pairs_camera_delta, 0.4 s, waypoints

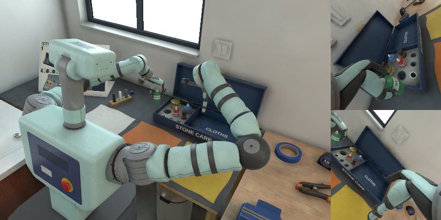R 169 -20 1016, -3 82 58, 54 -47 70, 81, tips 13 -10 103, 18 89 104, 3 90 105. L -39 -78 1352, -3 82 57, -96 12 -23, 29, tips 13 -14 104, 18 -55 105, 4 -55 105. Base. Camera 849, 3 -82 -57

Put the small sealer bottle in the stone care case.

R: position x=+1 y=+0 z=+0 | L: position x=+49 y=+17 z=+4 rotation rx=-0.2 ry=+10.4 rz=+6.7 grip=-15 thumb thumb_x=+2 thumb_y=-20 thumb_z=-4 index index_x=-1 index_y=+11 index_z=-4 middle middle_x=+0 middle_y=+7 middle_z=-3
